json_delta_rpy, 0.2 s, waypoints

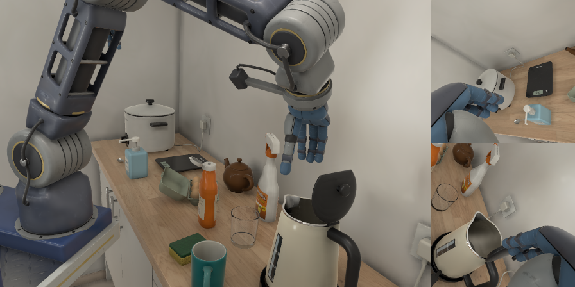R 204 -613 369, -6 3 -100, 97 -25 -7, 81, tips 13 -10 103, 18 89 104, 3 90 105, -11 90 102. L 521 -59 513, 0 0 -100, -100 0 0, 81, tips 13 10 103, 18 -89 104, 3 -89 105, -11 -90 102. Camera -315 -626 552, 92 26 -30, 29 -96 5

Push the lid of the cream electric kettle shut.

{"right": {"position": {"x": -1.0, "y": -17.5, "z": -11.8}, "rotation": {"roll": -0.2, "pitch": 1.2, "yaw": -4.0}}, "left": {"position": {"x": 0.0, "y": 0.1, "z": 0.0}}}
